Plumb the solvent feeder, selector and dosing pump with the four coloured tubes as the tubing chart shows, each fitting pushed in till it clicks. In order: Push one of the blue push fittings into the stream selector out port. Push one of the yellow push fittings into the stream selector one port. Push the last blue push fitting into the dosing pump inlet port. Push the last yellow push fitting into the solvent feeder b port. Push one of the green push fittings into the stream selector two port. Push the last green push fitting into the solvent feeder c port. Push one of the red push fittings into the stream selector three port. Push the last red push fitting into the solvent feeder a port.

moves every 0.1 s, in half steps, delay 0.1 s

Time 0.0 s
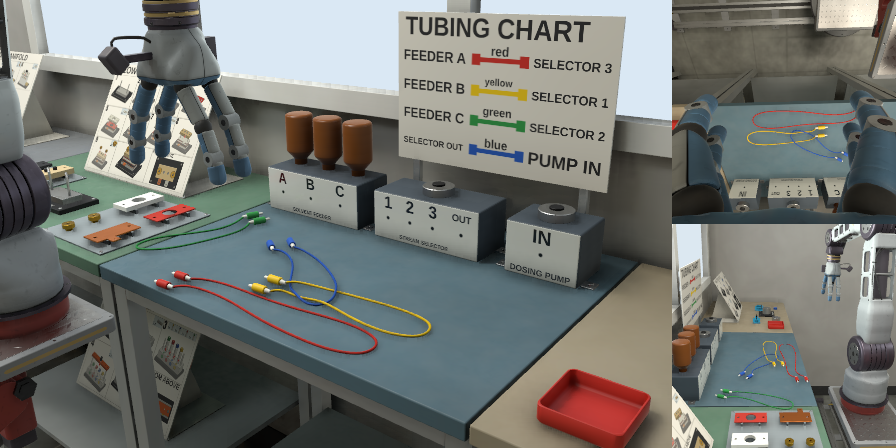C521 R453555451500600500425499566126t518426647i518574647m482574647r482426647e376477503

hold
B500498501
B500492502
B500483504
B500473506
B500464508
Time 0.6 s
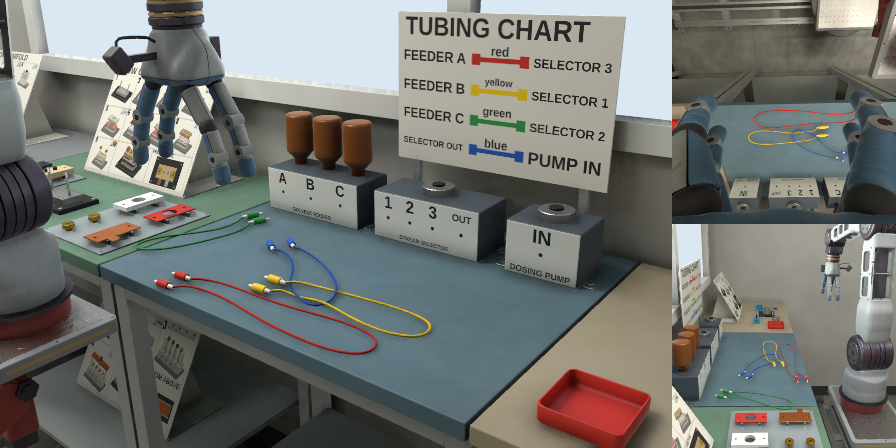C521 R456555450500600500424500565126t518426647i518574647m482574647r482426647e380477500

B500456510
B499449512
B499443514
B498437516
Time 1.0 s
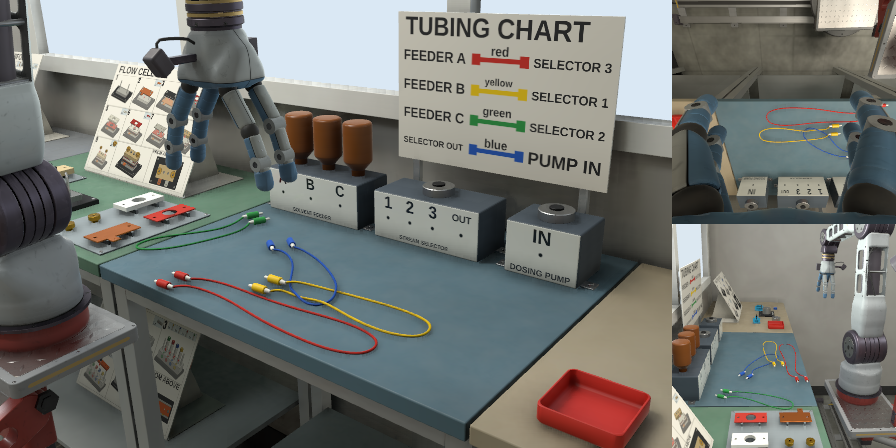C521 R470555441500600500422500563126t518426647i518574647m482574647r482426647e393477488

B497432517
B496428517
B496426517
B495425518
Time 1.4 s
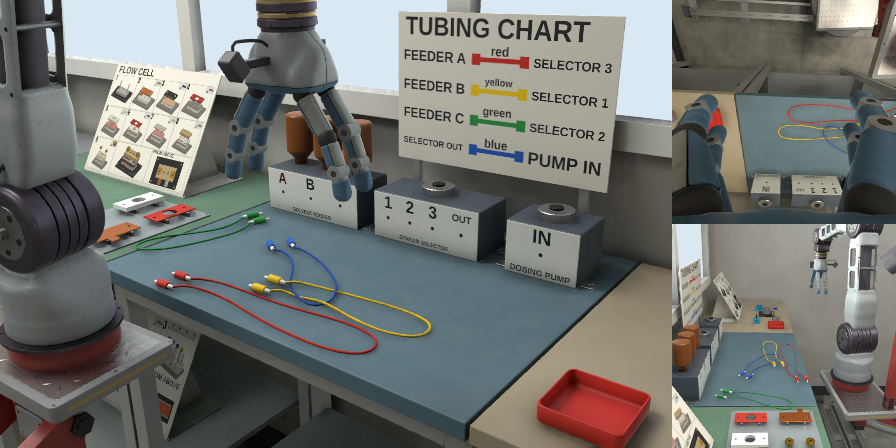C521 R491555430500600500419500559126t518426647i518574647m482574647r482426647e412477472

B493425518
B492426518
B492428517
B492431517
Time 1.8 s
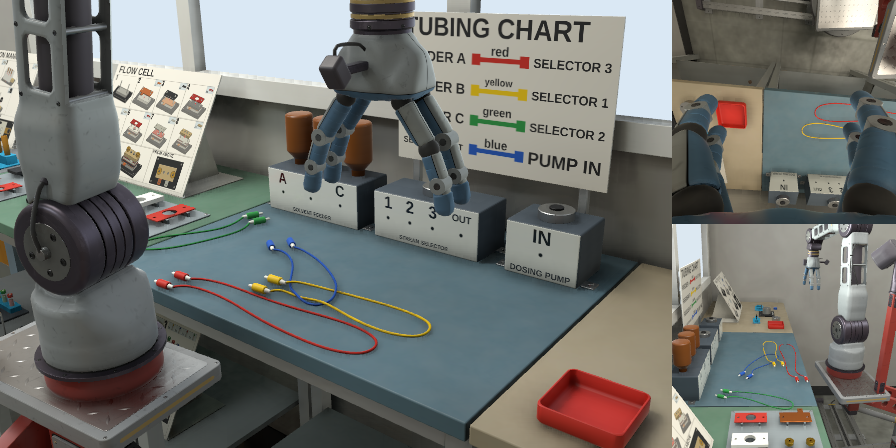C521 R514555417500600500416499555126t518426647i518574647m482574647r482426647e432477455

B491436516
B491441515
B491447513
B492454511
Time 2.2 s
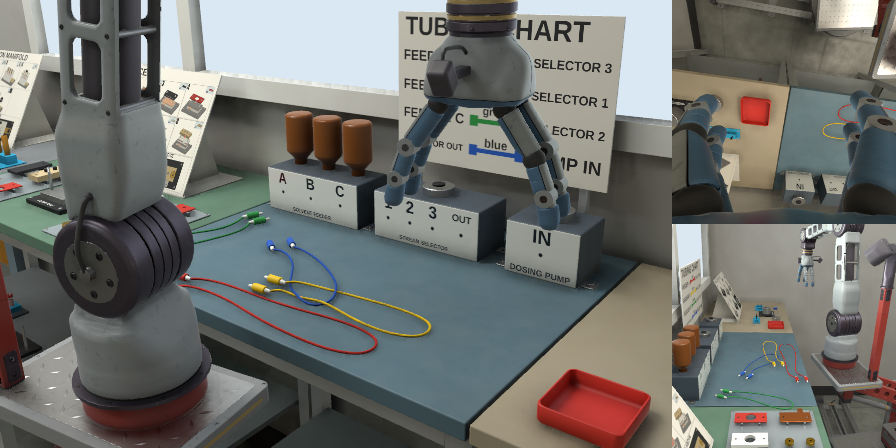C521 R533555406500600500414499551126t518426647i518574647m482574647r482426647e449477441

B493462509
B494470507
B496479505
B498487503
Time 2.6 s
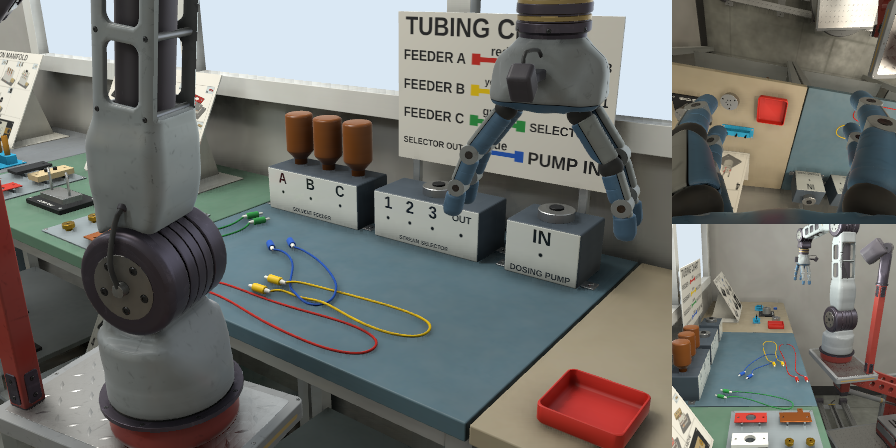C521 R544555399500600500413499549126t518426647i518574647m482574647r482426647e458477433

hold
hold
hold
E505501
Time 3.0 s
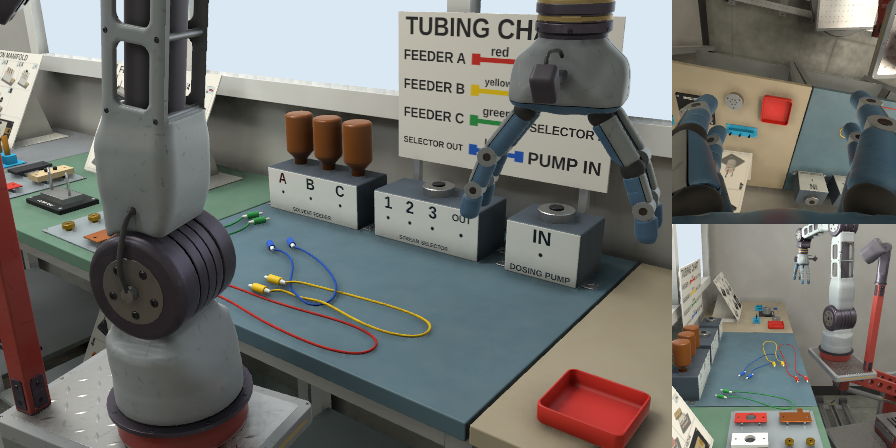C521 R545555398500600500413499549126t518426647i518574647m482574647r482426647e459477433

E526505
E558512
E590519
E607522
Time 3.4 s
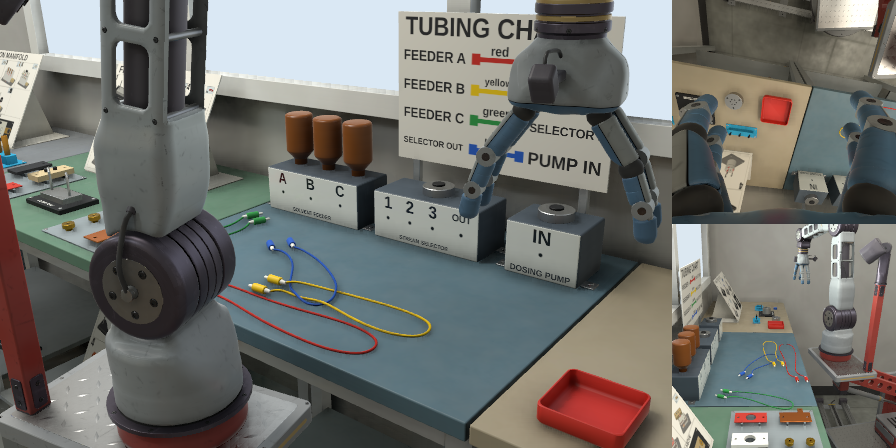C521 R545555398500600500413499549126t518426647i518574647m482574647r482426647e459477433

E604522
E579516
hold
hold
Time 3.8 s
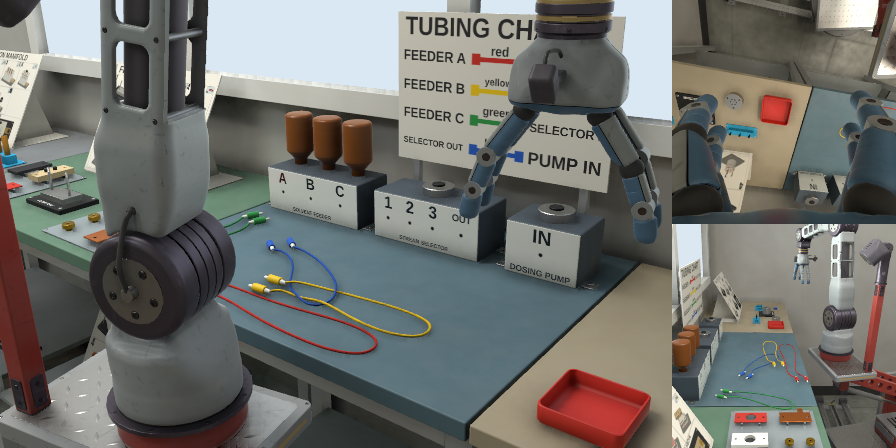C521 R545555398500600500413499549126t518426647i518574647m482574647r482426647e459477433

hold
hold
hold
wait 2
R491506518t500503500i500497500m500497500r500503500
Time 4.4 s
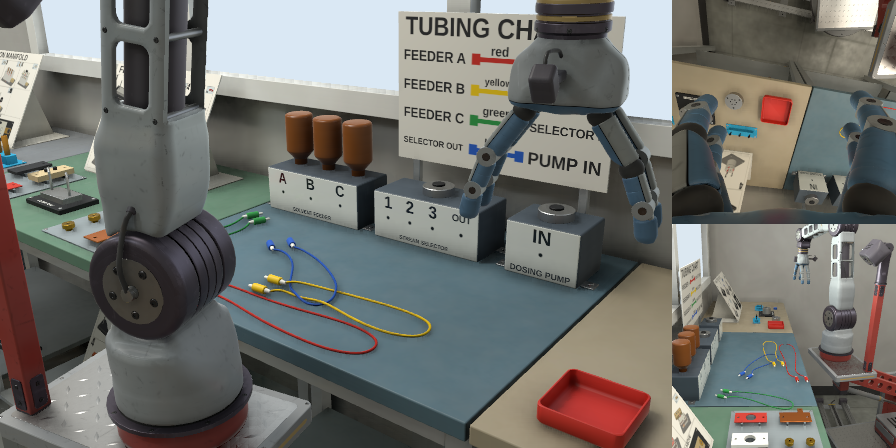C521 R545555398500600500413499549126t518426647i518574647m482574647r482426647e459477433

R482512541497500500500t500507500i500493500m500493500r500507500
R471520568496498501500t500510500i500491500m500491500r500510500
R464526585496494501500t500510500i500490500m500490500r500510500
R457530599497492503500t500509500i500490500m500490500r500510500
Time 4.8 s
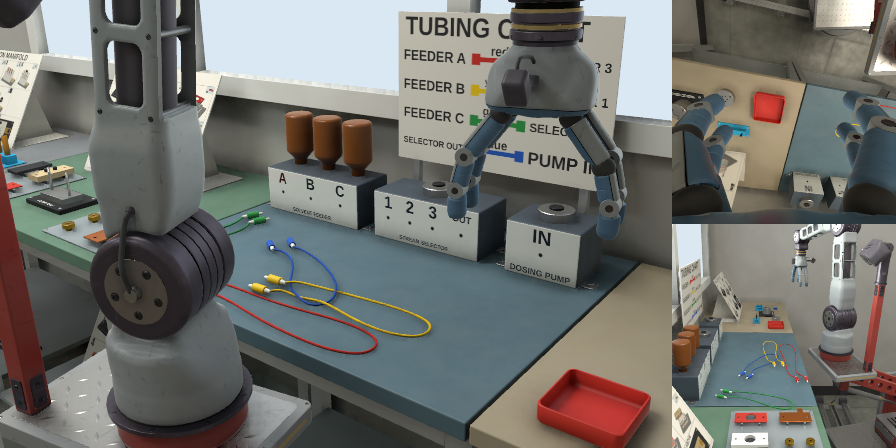C521 R540559410499600498412500547111t518437647i518564647m482564647r482437647e451477436

R456530603497490503500t500507500i500489500m500489500r500510500
R455532605498486501500t500505500i500489500m500489500r500511500
R454532607498484501500t500505500i500489500m500489500r500511500
R454532607498486501500t500506500i500489500m500489500r500511500
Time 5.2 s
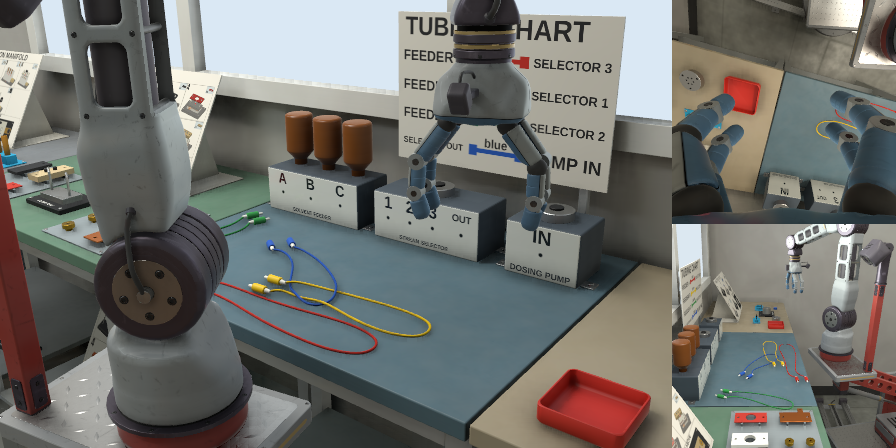C521 R530565431498600495408500539089t518445647i518551647m482551647r482449647e441477437

R457532607498486501500t500507500i500489500m500489500r500511500
R454532607498484501500t500508500i500489500m500489500r500511500
R455532608498484501500t500509500i500489500m500489500r500511500
R454532607498486501500t500509500i500488500m500488500r500512500
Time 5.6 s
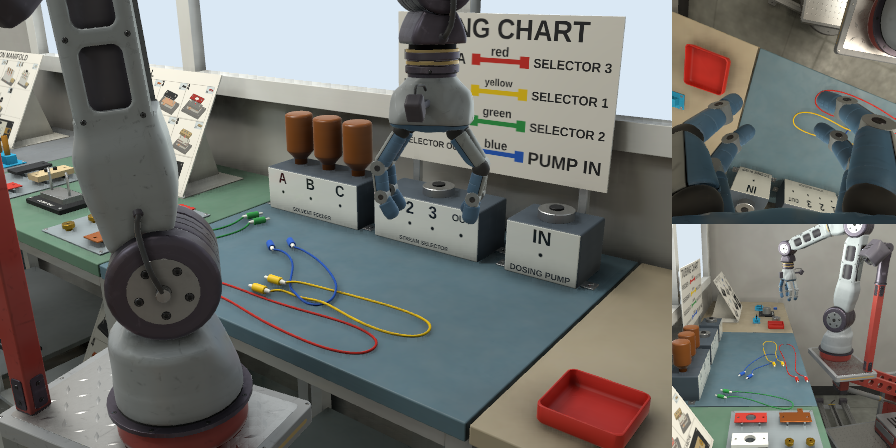C521 R521572452499600492404501529067t518454647i518538647m482538647r482462647e436477434

R455532608500486503500t500509500i500488500m500488500r500512500
R455532608500484503500t500509500i500488500m500488500r500512500
R455532608498484501500t500509500i500494500m500494500r500506500
R454532607498486501500t500510500i500494500m500494500r500506500
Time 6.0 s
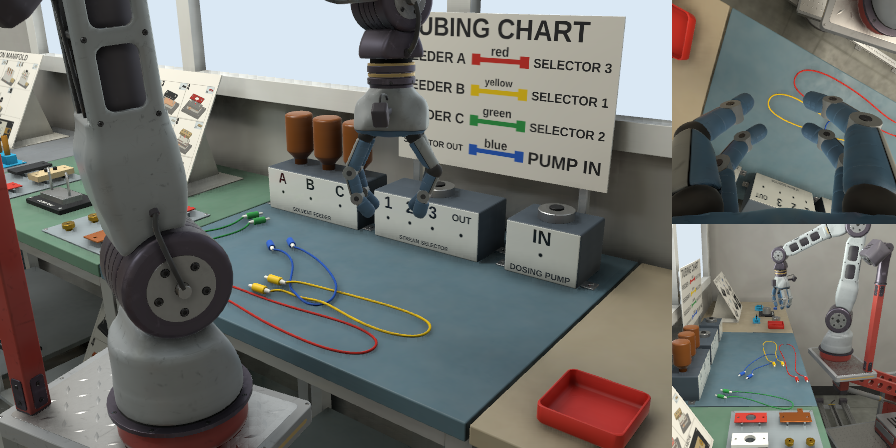C521 R512578474499599489402501519042t518466647i518524647m482524647r482475647e440477433

R455534608500486503500t500511500i500496500m500496500r500505500
R455534608500486503500t500511500
R454532610498484501500t500507498i500488497m500488497r500512497
R454532610498484501500t500502500i500499500m500499500r500501500
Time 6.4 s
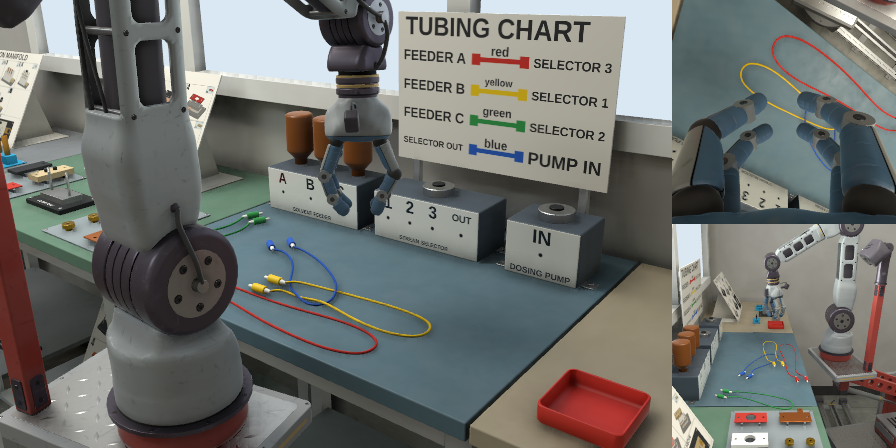C521 R502585495500599487400501509024t518479647i518519647m482519647r482482647e449477440

R454532610498484501500t500503499i500497499m500497499r500502499
R455534608498486501500t500501501i500504501m500504501r500495501
R455532608498486501500t500501500
R456534610498486501500
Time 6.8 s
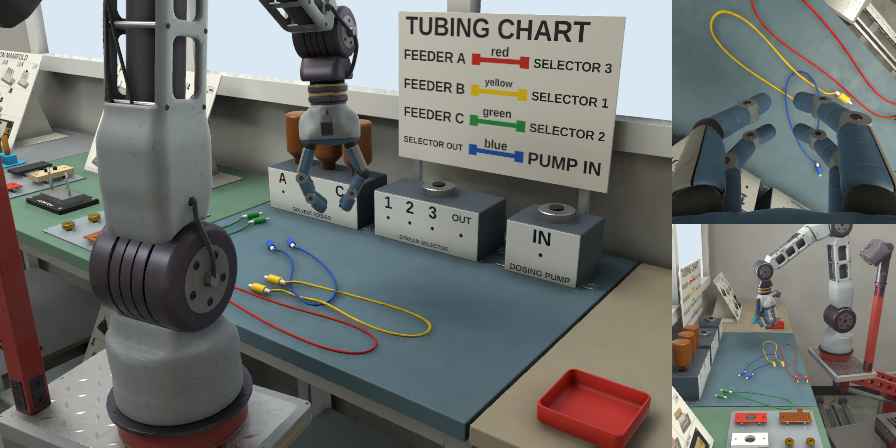C521 R493591516501599484400501498022t518480647i518518646m482518646r482481646e456478455

R455534611498484501500
R455536608498484501500i500501500m500501500
R454540607497486503500
R456548603498486501500
